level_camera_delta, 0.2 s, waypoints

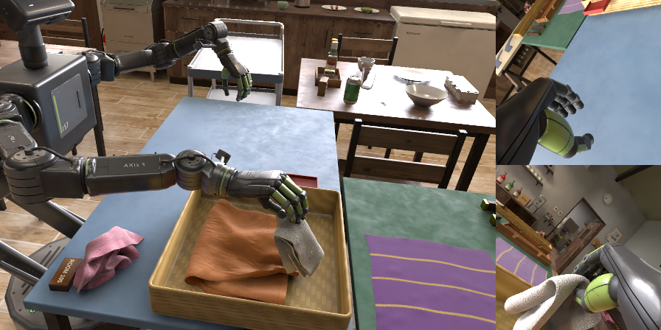R 115 486 615, 67 70 -27, 69 -71 -12, 6, tips 12 41 122, 22 61 125, 4 63 125, -12 58 122, -28 59 109. L -27 518 1321, -1 100 1, -77 -1 64, 41, tips 15 -19 124, 21 -75 125, 4 -75 125, -12 -76 122, -28 -77 109. Base. Camera 667, 3 52 85, 100 -5 0

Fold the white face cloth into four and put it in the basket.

R497504501500500500494t505511496i499492498m500496498r500499500 L500500500500500500501t500500500i500500500m500500500r500501500l500500500 B500500500
